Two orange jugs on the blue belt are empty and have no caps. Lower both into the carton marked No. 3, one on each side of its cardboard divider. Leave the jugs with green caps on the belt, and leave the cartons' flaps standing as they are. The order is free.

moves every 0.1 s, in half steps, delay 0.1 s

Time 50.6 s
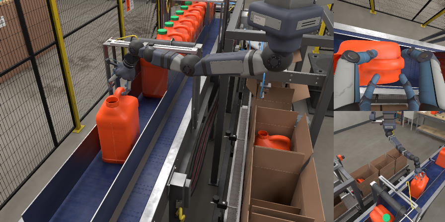C533 R438678580458588522573518566077t500453646i547500646m500546646r453500647e524630535

R496532505
R496518503
hold
hold
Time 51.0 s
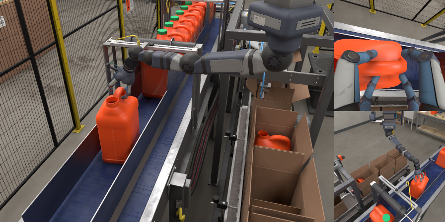C533 R437684580458588522573518566077t500453646i547500646m500546646r453500647e523628535

hold
hold
hold
R501502498
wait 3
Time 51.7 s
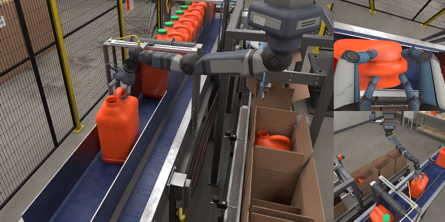C533 R437684580457588522573518566077t500453646i547500646m500546646r454500647e523629535

Rt500503500i497500500m500497500r503500500
Rt500505500i495500500m500495500r505500500
Rt500505500r505500500
Rt500505500i495500500m500495500r505500500
Rt500505500i495500500m500495500r505500500
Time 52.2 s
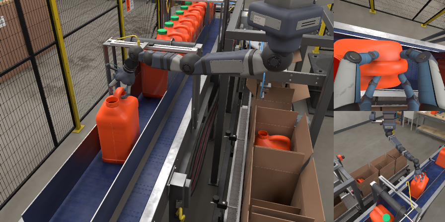C533 R437684580458588522573518566069t500458647i543500646m500543646r458500647e523629535

Rt500505500i495500500m500501500r505500500
Rt500505500i495500500m500502500r505500500
Rt500505500i496500500r505500500
Rt500505500i496500500r505500500
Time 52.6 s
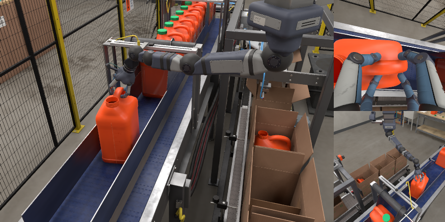C533 R437684580458588522573518566062t500464647i537500646m500542647r464500647e523629535

Rt500505500i496500500r500499500
Rt500505500i496500500r499500500
Rt500499500i496500500
Ri496500500
Ri496500500
Ri496500500
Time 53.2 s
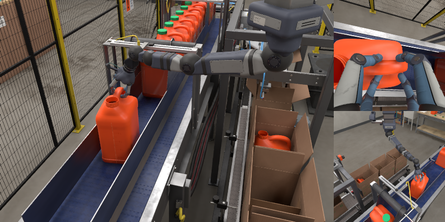C533 R437684580457588522573518566059t500468647i531500646m500543647r464501647e523629535

Ri496500500
Ri496500500
Ri496500500
Ri496500500
Rt500501500i500501500r501499500
Rt500505499i494500498m500493499r508499498
Rt500510496i487500494m500486496r515499495
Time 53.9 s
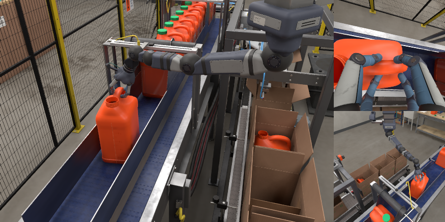C533 R437684580457588522573518566059t500467647i525500647m500543647r464501647e523629535

Rt500512495i483500492m500482495r519499493
Ri485501493r517499494
R503500499496504500500m503491498r516496494
R508502497491514500500t500509497i486503493m504495499r516495494
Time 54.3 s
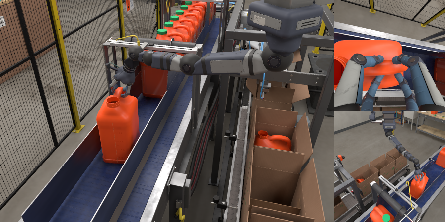C533 R437684580458588522573519566045t500471645i522498645m498532644r468503646e523629535

R513502495487524500500r516494494
R515502492485526499500t500508497i486505494r516492494
R515502492485524499500m502495499r516490494
R515504492483524499500
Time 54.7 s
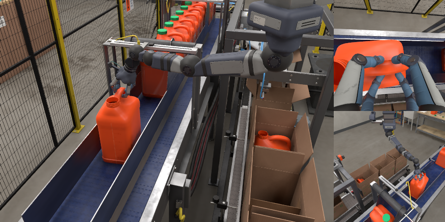C533 R440684579461589521583524551043t500473645i522496645m500532644r468505646e524631535

R515504492484526497500i487508494r517488493
R516504490484526497500i487510494m502497499r516487493
R515506487486526498500i487512495m502497500r516486494
R516506490487526500500
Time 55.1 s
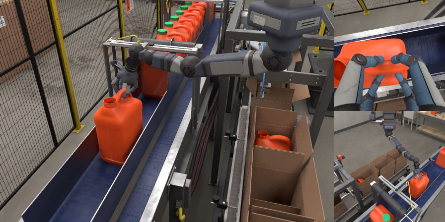C533 R443684578465592519591528532042t500473645i521494644m499531644r467504646e524632534

R512506488488520501500
R508508493492510498500i487514495r517487493
hold
Rm503497499
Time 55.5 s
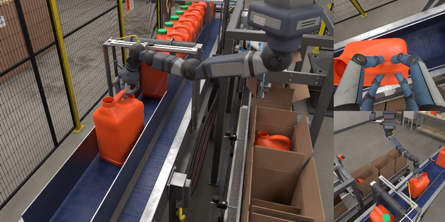C533 R444684577466592519593530520042t500473645i521494644m499531644r467504647e524634533

hold
R501502498500500500500
hold
Ri488514495
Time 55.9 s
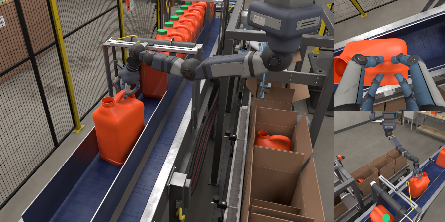C533 R444684577466592520593530521042t500473645i521495644m499531644r467504647e524634533

Rt500506498
R500500500500500500500
hold
hold
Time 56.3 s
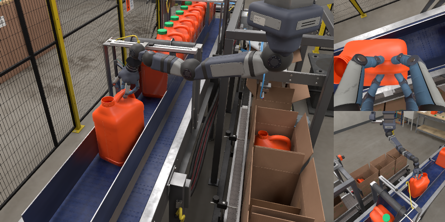C533 R444684577466592520593530521042t500473645i521496644m498532644r467503647e524634532

Rm506496499
hold
R500500500500500500500
hold
hold
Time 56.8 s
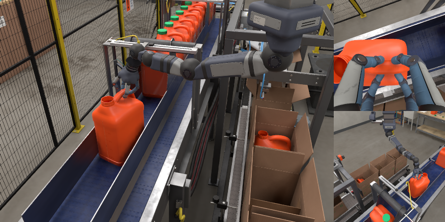C533 R444684578466592521593530522043t500473645i521496644m498532644r467503647e523633532

hold
R503504493494500499500t500505498i489508496m503496499r517493493
R505508489492500498500t500502499i495503499m503498500r507497498
R506510492495500497500t500499500i500501500m501500500r500499500
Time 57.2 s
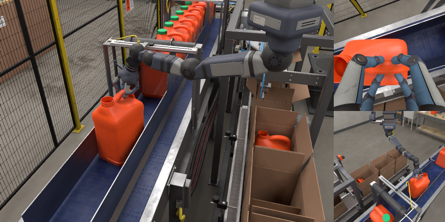C533 R444684577466592519593530521043t500473645i521496644m498532644r467504647e524633533

R502510492497498496500i501501500m500501500r499500500
R501510494499496497500m500502500
R501510494499494497500t500499500i502502501m500502500r499499500
R500510496501494498500t500498500i502502501m500503500r498499500
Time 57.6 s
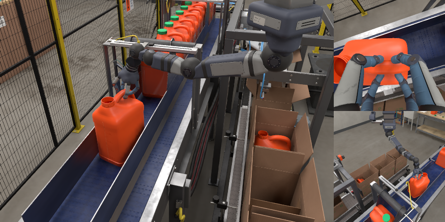C533 R444684576467593518593529522046t500471645i522494644m498533644r465504647e524633534

R496504498503494499500t500493500i507503501m501507501r494498500
R499502497501494498500t500488501i518504502m502513502r491497500
R498500499500496500500t500486501i525505501m502515502r489497500
Rt500489501i518503501m501512501r491498500
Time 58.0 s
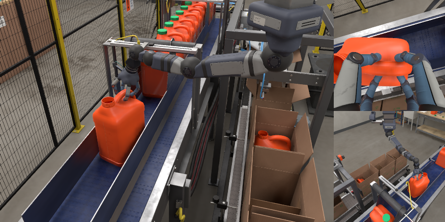C533 R444686576467593517592528526065t500462646i534498646m499542646r459502647e524632534

Ri509501500m501506500r496499499
Rm501501500r498499500
hold
Rt500502500i498500500m500498500r501500500
Rt500505500i495500500m500495500r505500500
Rt500505500
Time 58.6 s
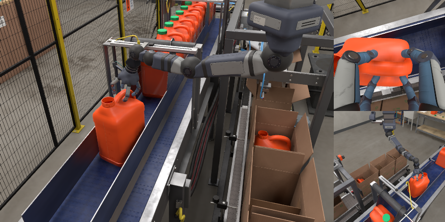C533 R444685576467593517592528526079t500454647i546500646m500549646r454500647e524632534

Rt500505500i495500500m500495500r505500500
Rt500505500i495500500m500495500r505500500
Rt500505500i495500500m500495500r505500500
Rt500505500i495500500m500495500r505500500
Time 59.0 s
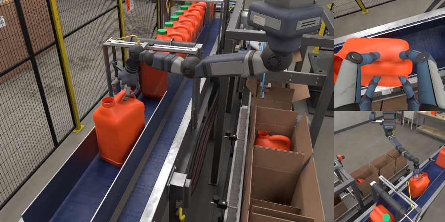C533 R444685576467593517592528526066t500461647i540500646m500544647r460500647e524632534

Rt500505500i495500500m500495500r505500500
Rt500505500i495500500m500495500r499500500
Rt500505500i495500500m500495500
Rt500505500i496500500m500495500
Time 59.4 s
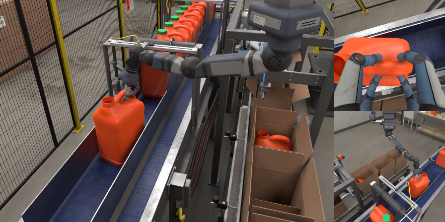C533 R444685576467593517592528526056t500467647i535500646m500539646r463501647e524632534

Rt500501500i495500500m500495500
Ri496500500m500495500
Ri495500500m501494500
Ri495500500m501494500
Ri501500500m501494500
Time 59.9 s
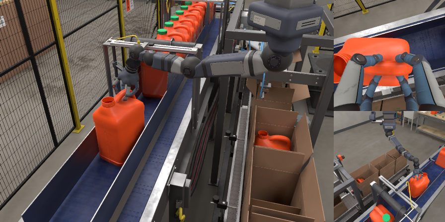C533 R444685576467593517592528526049t500468647i529500647m499534647r460501647e524632534

Ri501500500m501493499
Rm501492499
Rt500511496i483501494m501484494r515499496
Rt500522491i469501485m501471486r530499489
Rt500529485i461502476m502461476r538500481
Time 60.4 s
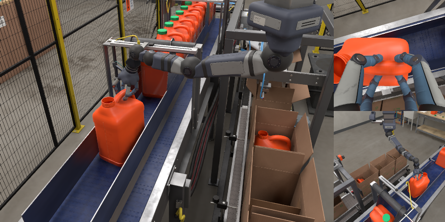C533 R444686576467593517592528526042t500470646i526498646m497529647r466501645e524632534

Ri466503478m506463477r533497483
Rt500524487i470506482m510465479r529492486
R500494500i473509484m512467480r527488487
R500492500i472511483m512467480r527487487
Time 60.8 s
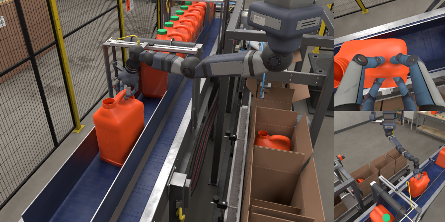C533 R444686576467593517592528526034t500475644i519494643m493525645r472507643e524633534

R499488502
R499484502i472513483m513467480r527485487
R500476500i472514482r527484486
R498474499m514467480r527482486
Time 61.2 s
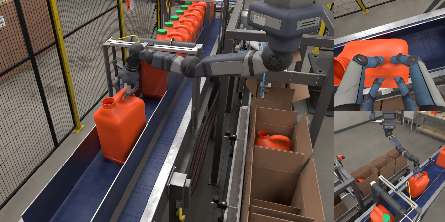C533 R444683576467593517592528527034t500475645i520494643m494524645r472507643e524632534

R498482499i472515482r527481486
R500490500
R501496498i472517483m514469481r527479486
hold
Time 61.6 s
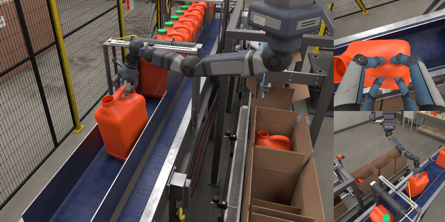C533 R444680576467593518592528527031t500475644i519494643m495523644r472507643e524631534

R499492497i472519483m515470481r527477485
R498456499501500503500
R498416499502500505500i472520482r527475484
R498400499
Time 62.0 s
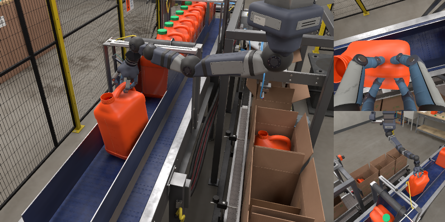C533 R444674576465592518592529527031t500475645i519494643m495522645r472507643e524631534

R499398497t499523487i472521482m517470481
R499396497
R500398500t499523487i472522482m517470480r527475485
R500402500
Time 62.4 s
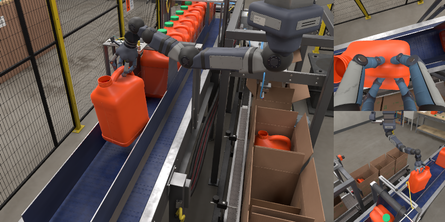C533 R444651576464592519591530527031t500475644i520495643m495523645r472507643e522621536

R500406500
R500418500t499523487i472523481m519469479
R500436500
R501464498
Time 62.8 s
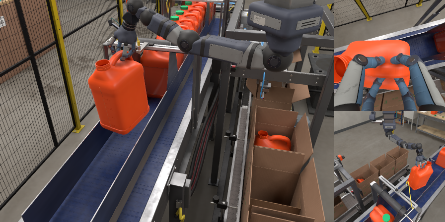C533 R444633576465592519592530527031t500475644i520495643m495523645r472507643e520605536

hold
hold
Rt499523487m520469479r526474485
hold
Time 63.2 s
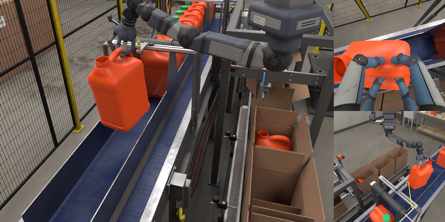C533 R444630576465592518592530527031t500475644i520495643m495523645r472507643e520600536

B503497495
B508490486
R502498501t499523487m521469479r526474486 B514483476
B519476466
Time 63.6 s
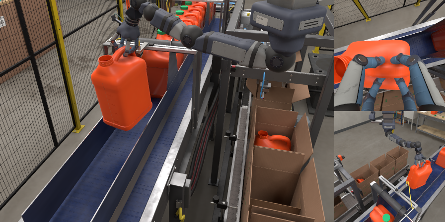C533 R448630578465592519592530525031t500475644i520495643m495523645r472507643e523600537

B524470457
B528464450
B532459443
B535454436
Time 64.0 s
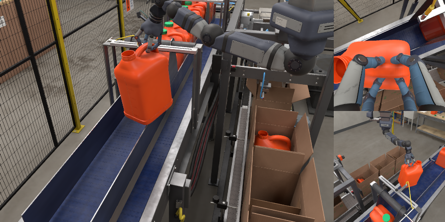C533 R479630591468592524595530511031t500475644i520495643m496523645r472507643e544600539

B537450431
B539448427
B540446425
B540445424
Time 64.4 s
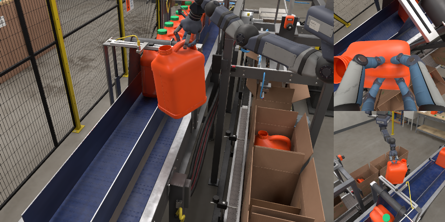C533 R527630602474592530595530491031t500475644i520495643m496523645r472507643e578600537

B540445424
B540446425
B539448428
B536451432
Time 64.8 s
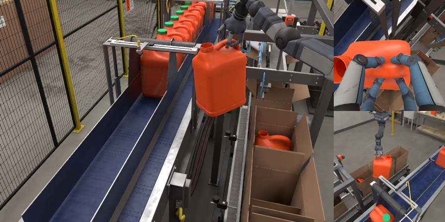C533 R573630602481592535591530472031t500475644i520495643m496523645r472507643e614600527

Rt499523487i472523482 B534455437
Rt499523487 B531460444
Rt499523487 B527465451
Rt499523486m521469478 B522471459
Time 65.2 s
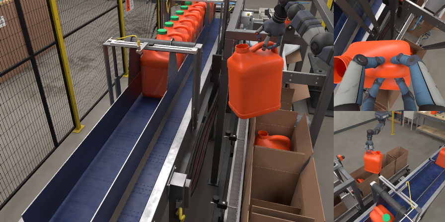C533 R621630592489592538583530453031t500475644i520495643m496523645r472507643e643600511

Rt499523486 B518478468
Rt499523486 B513485477
Rt499523486i472523481 B507491487
Rt499523486
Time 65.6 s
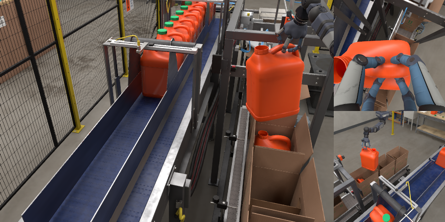C533 R640630585492592539578530446031t500475644i520495643m496523645r472507643e656600501

Rt499523486
Rt499523486
Rt499523486
Rt499523486
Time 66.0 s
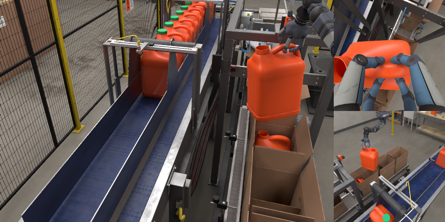C533 R640630585492592539578530445031t500475644i520495643m496523645r472507643e657600500

Rt499523486
Rt499523486
Rt499523486
Rt499523486
Rt499523486
R504502500499502502500t499523486
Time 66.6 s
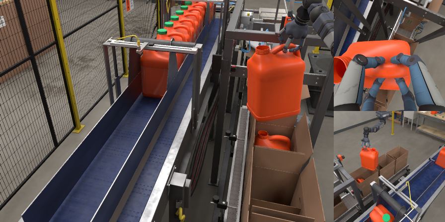C533 R640630585492592539578530445031t500475644i520495643m496523645r472507643e657600500

R513512495499506502500t499524486
R524526491501510503500t499524486
R534538489500514504500t499524486m521469478
R537544487500516504500t499524486
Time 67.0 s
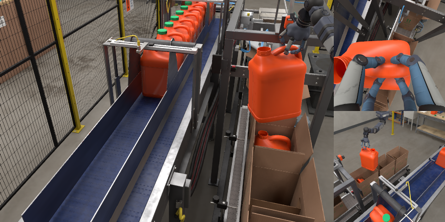C533 R643633584493591540576531442031t500476644i520495643m496523645r472507643e658607501

R538546485502516505500t499524486
R541546484501516507500t499524486
R541544484499516506500t499524486
R538544485500518504500t499524486
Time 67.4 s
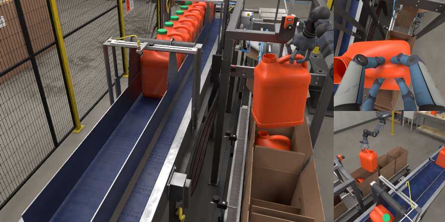C533 R652643581494591542567535434031t500476644i520495643m496523645r472508643e662624499

R536546484500518504500t499524486
R537546482501516507500t499524486
R537546482501516507500t499524486
R537548482502518505500t499524486
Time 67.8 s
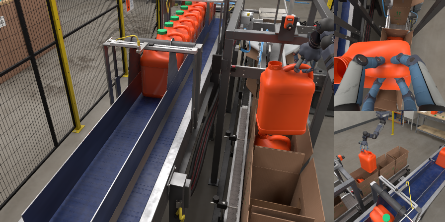C533 R660654577496590543556537426031t500476644i520495643m497523645r472508643e667636496

R534548483500516504500t499524486
R529554485500512504500t499524486
R514564493501508503500t499524486
R504572497t499523486
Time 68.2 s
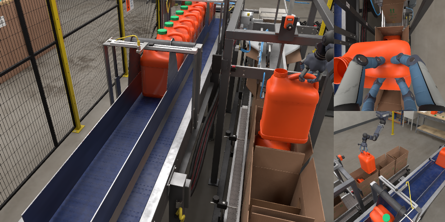C533 R668665573498590544546540421031t500476644i520495643m497523645r472508643e671647491

R500572500t499523486
R500572500t499524486
R500572500t499524486
R498574499t499524486
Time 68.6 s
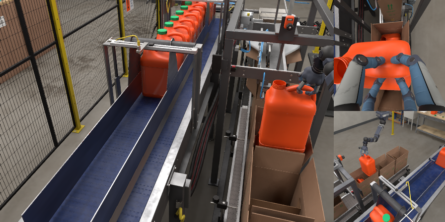C533 R668682573499590544545540420031t500476644i520495643m497523645r472508643e671656486

R498574499t499524485
R497572501t499524485
R497572501t499524485i471523481
R494560499t499524485
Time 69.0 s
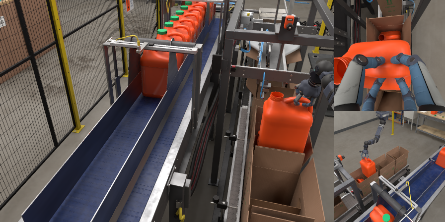C533 R668699573499590544545540420031t500476644i520495643m497523645r472508643e672661481

R495532497t499524485
Rt499524486
Rt499523486
Rt499524485
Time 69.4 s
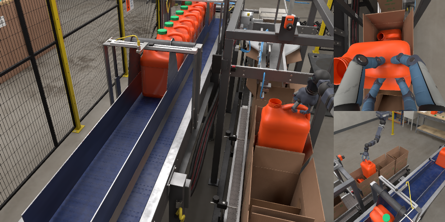C533 R668707573499590544545540420031t500476644i520495643m497523645r472508642e671663479

Rt499524485
Rt499524485
R499496502t499524485
Rt499524485
Rt499524485
Rt499524485
Rt499524485
Rt499524485
R497508501t499524485
